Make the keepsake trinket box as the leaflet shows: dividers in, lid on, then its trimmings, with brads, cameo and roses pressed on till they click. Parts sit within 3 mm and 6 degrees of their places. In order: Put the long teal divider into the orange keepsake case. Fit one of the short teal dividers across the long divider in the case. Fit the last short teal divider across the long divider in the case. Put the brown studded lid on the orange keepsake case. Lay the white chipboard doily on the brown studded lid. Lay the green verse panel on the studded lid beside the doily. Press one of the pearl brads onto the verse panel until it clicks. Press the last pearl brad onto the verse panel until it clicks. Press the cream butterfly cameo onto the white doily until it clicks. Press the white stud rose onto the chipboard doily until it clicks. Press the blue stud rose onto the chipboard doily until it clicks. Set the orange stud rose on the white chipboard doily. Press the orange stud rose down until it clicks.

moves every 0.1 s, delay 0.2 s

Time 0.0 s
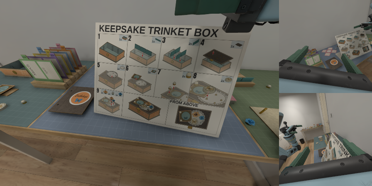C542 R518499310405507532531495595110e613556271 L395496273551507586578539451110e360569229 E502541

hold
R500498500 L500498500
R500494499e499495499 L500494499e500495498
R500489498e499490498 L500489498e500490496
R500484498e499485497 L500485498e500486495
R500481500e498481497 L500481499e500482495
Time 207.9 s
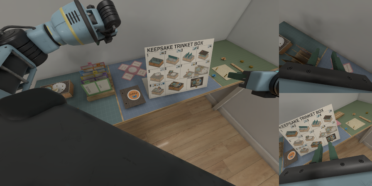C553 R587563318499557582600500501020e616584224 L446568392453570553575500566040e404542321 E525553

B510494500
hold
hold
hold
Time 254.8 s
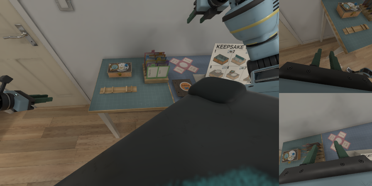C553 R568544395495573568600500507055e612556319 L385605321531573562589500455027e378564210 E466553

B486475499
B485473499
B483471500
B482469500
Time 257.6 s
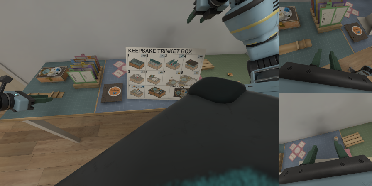C553 R568545395495573568600501507055e611556318 L385605321531573561590500455027e377564210 E466553

B487478500
B488479499
B490481499
B491484500
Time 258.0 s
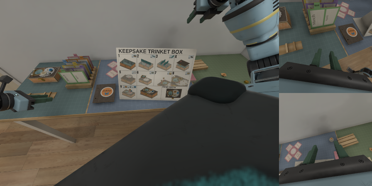C553 R568544395495573568600500507055e612556318 L385605321531573562590500455027e377564210 E466553

B492487500
B494489500
B496492500
B497494500
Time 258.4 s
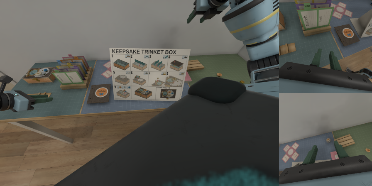C553 R568545395495573568600500507055e612556318 L385605321531573562590500455027e378564210 E466553

hold
hold
hold
hold
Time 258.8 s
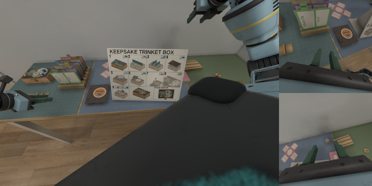C553 R568545395495573568600501507055e613556318 L385605321531573562590500455027e378564210 E466553

hold
hold
R513500499
R528500497e512504488
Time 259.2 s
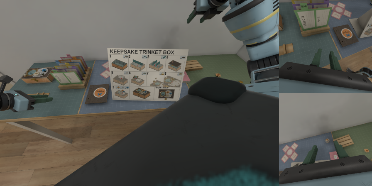C553 R568545395495573568600500507055e613556318 L385605321531573562589500455027e379564210 E466553

R540500496e508515488
R547501496e503522490
R552501496e501522491
R554502495e501519492
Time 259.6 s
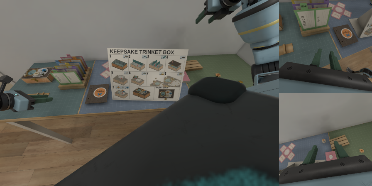C553 R581544394494573568600501507055e616559315 L385605321531573562589500455027e379564211 E466553

R554503495e502514492
R553506495e507509488
R549514496500500499500e506512487
R543523496
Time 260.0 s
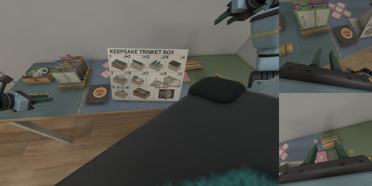C553 R604546392494573568600501508055e617567311 L385605321531573562589500455027e379564210 E466553

R536533497
R530540497500500500500
R525547497
R523549497
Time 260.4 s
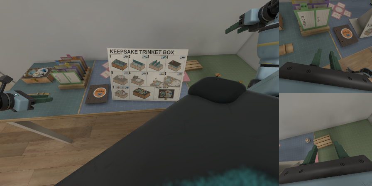C553 R622557391494573568600501508055e618574306 L385605321531573562589500455027e379564210 E466553

R521550497
R521550497e492524485
R521550497e491522486
R521550497500499499500e493518487
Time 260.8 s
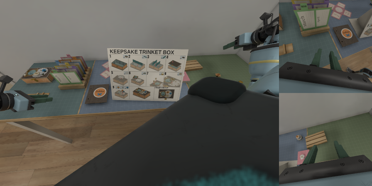C553 R632578390494573568600501508055e615587298 L385605321531573562589500455027e379564210 E466553

R522550497e494515487
R522550497e495512489
R521548497e496510491
R519545497e497507494
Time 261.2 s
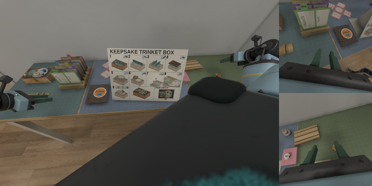C553 R642600389493573568600500509055e612595292 L385605321531573562589500455027e379564210 E466553

R516538497500500500500e498504497
R513530498e499502499
R507517499
hold
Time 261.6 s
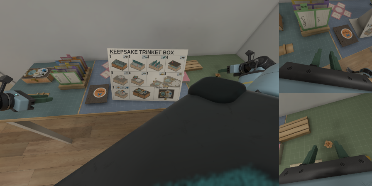C553 R649618388493573568600501510055e610598289 L385605321531573562590500455027e379564210 E466553

hold
R500500500
R500501501
R500504505
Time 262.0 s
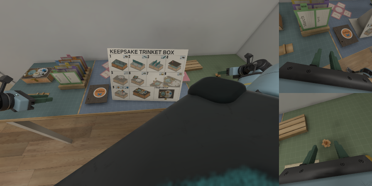C553 R651621388493573568600500509055e610599289 L385605321531573562589500455027e379564210 E466553

R499508510
R499513512499500500500
R499515512
R499514509
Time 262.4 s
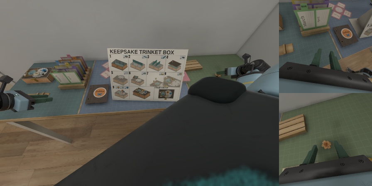C553 R650624391493573568600501509055e610598291 L385605321531573562589500455027e379564210 E466553

R499511506
R500508503
R500506501
R500503501
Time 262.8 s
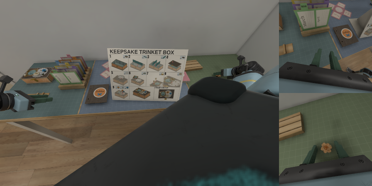C553 R650629394493573568600501509055e610596294 L385605321531573562589500455027e379564210 E466553

hold
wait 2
R500500499500500500497
R500500500500500500496
hold
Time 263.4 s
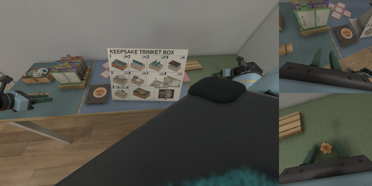C553 R650630394493573568600501509055e609596294 L385605321531573562589500455027e379564210 E466553

R500500500500500500497
hold
R500500500500500500497
R500500500
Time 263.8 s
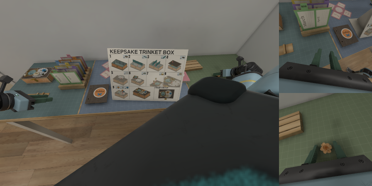C553 R650630394493573568600501509048e609596294 L385605321531573562589500455027e379564210 E466553

R500500500500500500497
hold
R500500500500500500497
hold
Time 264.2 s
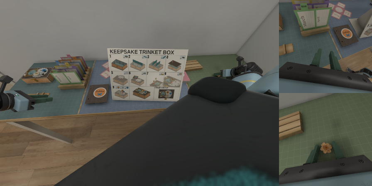C553 R650630394493573568600501509042e609596294 L385605321531573562589500455027e379564210 E466553

R500500500500500500497
hold
R500500500500500500497
hold
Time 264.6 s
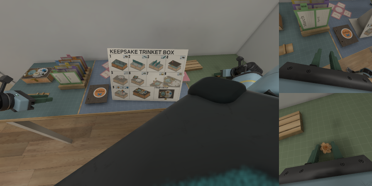C553 R650630394493573568600501509036e609596294 L385605321531573562589500455027e379564210 E466553

R500500500500500500497
R500498500
R500494500
R500489500
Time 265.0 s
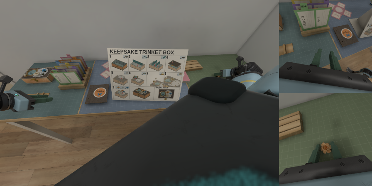C553 R650630394493573568600501509034e609596294 L385605321531573562589500455027e379564210 E466553

R500485500e500499502
R500484500
R500485500
R500489500
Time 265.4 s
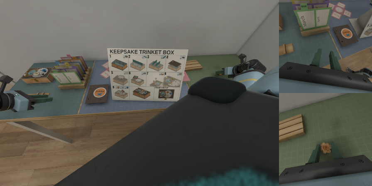C553 R650625394493573568600500509034e610596294 L385605321531573561589500455027e379564210 E466553

hold
hold
hold
R498487501
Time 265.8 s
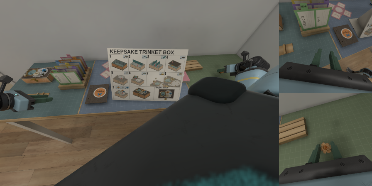C553 R650622394493573568600501509034e610595294 L385605321531573562589500455027e379564210 E466553

R495473502
R493462502499499500500
R491456502498499500500e506488508
R490451502498499500500e506485511
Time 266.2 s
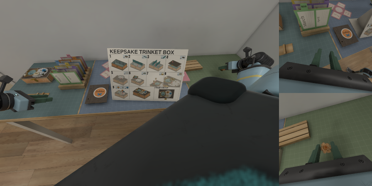C553 R648614395493574567600500509034e611594295 L385605321531573562589500455027e379564210 E466553

R490449502498499500500e508481511
R490448502e509477512
R490449503499498500500e509475513
R488450504498497500500e509471514
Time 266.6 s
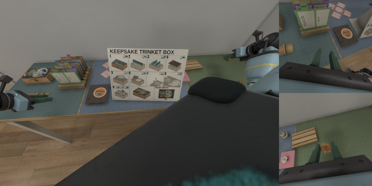C553 R644592395493575565599500511034e615587298 L385605321531573562589500455027e379564210 E466553

R486452505497496500500e509468514
R483454506497495499500e507467514
R480461506497493499500
R478469505497493500500
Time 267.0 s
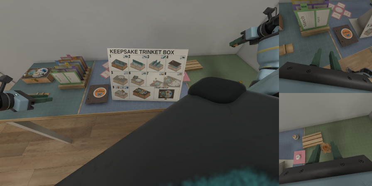C553 R639571397490578562599500516034e619575304 L385605321531573562589500455027e379563210 E466553

R480478503497494500500
R488489501
hold
R499500500
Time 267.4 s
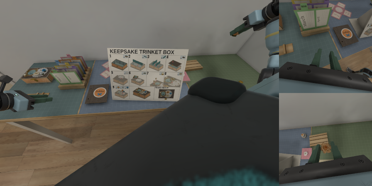C553 R630559398486580558597500524034e621563308 L385605321531573562589500455027e379563210 E466553

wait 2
B501501500
B502503501
B504505501
B505507501
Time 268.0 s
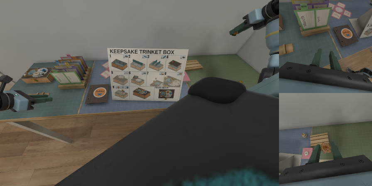C553 R630559398485580558597500525034e621562309 L385604321531573562589500455027e379564210 E466553

B507509502
B508511503
B510513503
B511515503
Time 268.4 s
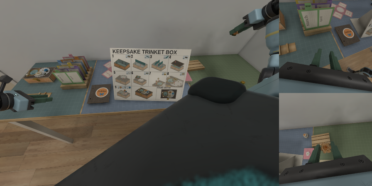C553 R630559398485580558597500525034e621562309 L385604321531573562590500455027e378564210 E466553

B512517503
B514519504
B515521504
B516523504
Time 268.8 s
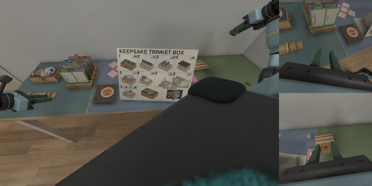C553 R630559398485580558597500525034e621562309 L385605321531573561590500455027e379563210 E466553

B518524505
B519525505
R500500501 B520527506
B521529506
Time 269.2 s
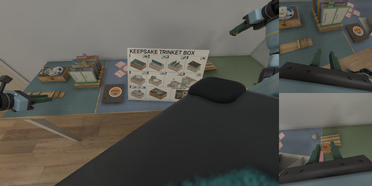C553 R630558398485580558597500525034e621562309 L385604321531573562590500455027e379564210 E466553

B522530506
B523532506
B524533507
B525534507
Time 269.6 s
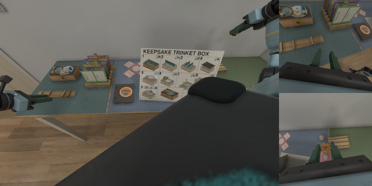C553 R630558399485580558597500525034e621562309 L385604321531573562590500455027e379563210 E466553

B525535507
B526536507
B527537508
B528538508
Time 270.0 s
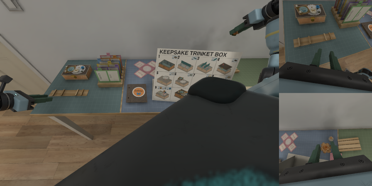C553 R630559399485580558597500525034e621562309 L385605321531573561590500455027e379563210 E466553

B528539508
B528539508
B529540508
B529540508
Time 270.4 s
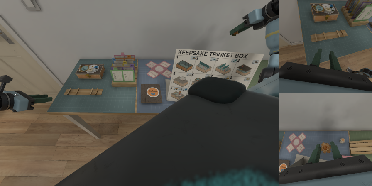C553 R630559399485580558597500525034e621562308 L385605321531573561589500455027e379563210 E466553

B529540508
B530541508
B530541508
B530541509
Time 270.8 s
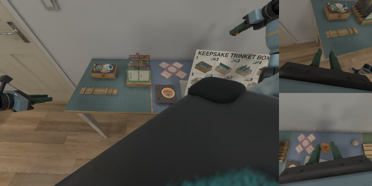C553 R630558399485580558597500525034e621562309 L385605321531573561589500455027e379563210 E466553

B530541509
B529540508
B529540508
B529540508
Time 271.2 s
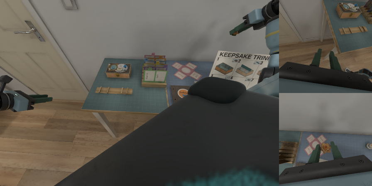C553 R630558399485580558597500525034e621562309 L385605321531573562589500455027e379563210 E466553

B529539508
B528538508
B527538508
B527537507
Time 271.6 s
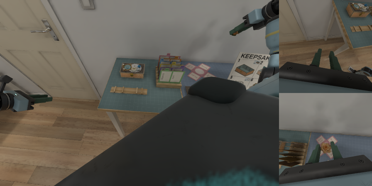C553 R630558399485580558597500525034e621562309 L385605321531573562589500455027e379563210 E466553

B526536507
B526535507
B525534507
B524533507
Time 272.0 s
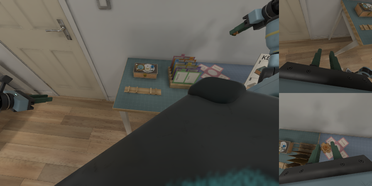C553 R630558399485580558597500525034e621562309 L385605321531573562589500455027e379563210 E466553

B523532507
B522530506
B521529506
B520527505
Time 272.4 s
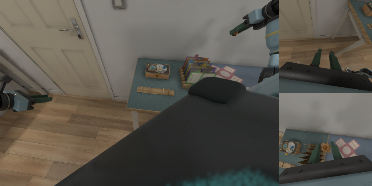C553 R630558399485580558597500525034e621562309 L385605321531573562589500455027e379563210 E466553

B519526505
B517524505
B516522505
B515520504
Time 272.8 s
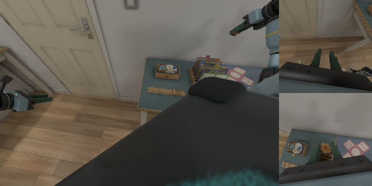C553 R630558399485580558597500525034e621562309 L385605321531573561589500455027e379563210 E466553

B514519504
B512517504
B511515503
B510513502
